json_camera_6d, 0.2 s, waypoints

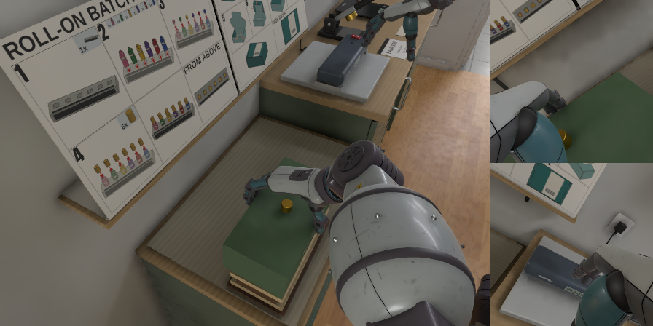R 437 -349 1047, -1 69 72, -78 -46 43, 119, tips 21 -14 152, 30 130 154, 6 130 155. L 88 105 752, -7 67 74, 86 42 -30, 119, tips 22 22 147, 30 -138 149, 6 -136 152. Camera 783, -2 -71 -70
{"right": {"position": [0.437, -0.349, 1.047], "rotation": [-0.629, 0.556, -0.544, -0.778, -0.457, 0.432], "gripper": 0.119, "thumb": [0.021, -0.014, 0.152], "index": [0.030, 0.130, 0.154], "middle": [0.006, 0.130, 0.155]}, "left": {"position": [0.088, 0.105, 0.752], "rotation": [0.506, -0.614, 0.605, 0.860, 0.415, -0.298], "gripper": 0.119, "thumb": [0.022, 0.022, 0.147], "index": [0.030, -0.138, 0.149], "middle": [0.006, -0.136, 0.152]}}

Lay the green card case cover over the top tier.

{"right": {"position": [0.437, -0.349, 1.047], "rotation": [-0.629, 0.556, -0.544, -0.778, -0.457, 0.432], "gripper": 0.119, "thumb": [0.021, -0.014, 0.152], "index": [0.030, 0.130, 0.154], "middle": [0.006, 0.130, 0.155]}, "left": {"position": [0.090, 0.110, 0.757], "rotation": [0.507, -0.616, 0.603, 0.862, 0.367, -0.349], "gripper": 0.119, "thumb": [0.021, 0.009, 0.151], "index": [0.030, -0.127, 0.152], "middle": [0.006, -0.129, 0.153]}}
